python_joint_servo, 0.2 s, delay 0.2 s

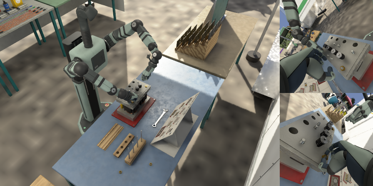R joints 134 19 16 95 -15 -35 -74, 521 -117 201, 0 0 -100, 19 98 0, 7, tips 15 25 90, 16 51 91, 6 38 52, -8 36 47. L joints 132 18 35 79 0 -61 -89, 522 68 281, 0 0 -100, 21 98 0, 15, tips 14 -20 91, 14 -58 91, 5 -37 63, -8 -34 55. Torso joints 723. Base. Camera 1148 -945 1428, -38 56 -74, 84 55 -1
right.servo_j([2.344, 0.335, 0.276, 1.653, -0.254, -0.615, -1.283])
right.gripper.move(0.007)
right.move_thumb(0.015, 0.025, 0.090)
right.move_index(0.016, 0.051, 0.091)
right.move_middle(0.006, 0.038, 0.052)
right.move_ring(-0.008, 0.036, 0.047)
left.servo_j([2.296, 0.322, 0.612, 1.387, 0.000, -1.071, -1.554])
left.gripper.move(0.015)
left.move_thumb(0.014, -0.020, 0.091)
left.move_index(0.014, -0.058, 0.091)
left.move_middle(0.005, -0.037, 0.063)
left.move_ring(-0.008, -0.034, 0.055)
torso.move(0.723)
base.move(0.000, 0.000, 0.000)

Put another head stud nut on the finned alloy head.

right.servo_j([2.504, 0.251, 0.347, 1.981, 0.133, 0.007, -0.503])
right.gripper.move(0.000)
right.move_thumb(0.016, 0.034, 0.087)
right.move_index(0.017, 0.042, 0.087)
left.servo_j([2.295, 0.322, 0.611, 1.385, -0.001, -1.072, -1.555])
left.gripper.move(0.014)
left.move_thumb(0.014, -0.020, 0.090)
left.move_index(0.014, -0.058, 0.092)
